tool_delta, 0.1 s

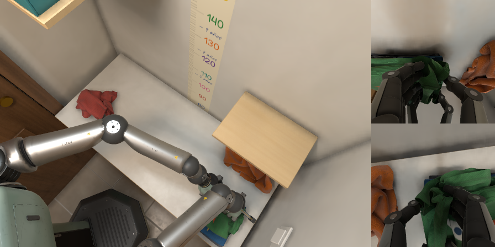R 234 1104 29, 27 96 -4, -60 14 -78, 36, tips 0 -26 145, 23 30 146, 0 28 146, -23 28 146. L 145 1100 96, 41 89 -17, 61 -13 78, 37, tips 0 26 145, 23 -26 146, 0 -29 146, -23 -25 147. Base. Camera 1176, 1 94 35, 100 -1 0

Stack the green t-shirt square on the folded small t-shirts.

R499497498501500500517t500492500i500509500m500510500r500515500 L500503498498500500515t500506500i500485501m500491500r500494500 B500500500
